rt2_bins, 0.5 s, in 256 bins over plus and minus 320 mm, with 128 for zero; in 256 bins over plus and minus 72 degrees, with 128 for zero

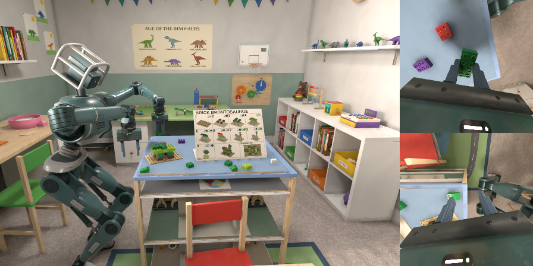R 326 -249 131, 0 -2 -100, -98 -22 0, 54. L 413 246 87, 0 0 -100, -82 57 0, 30. Base. Camera 606 -1339 584, 5 95 -31, 100 -5 0

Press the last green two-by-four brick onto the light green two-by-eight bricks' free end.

0 128 128 128 128 128 128 129 142 89 150 128 127 105 255 128 128 128
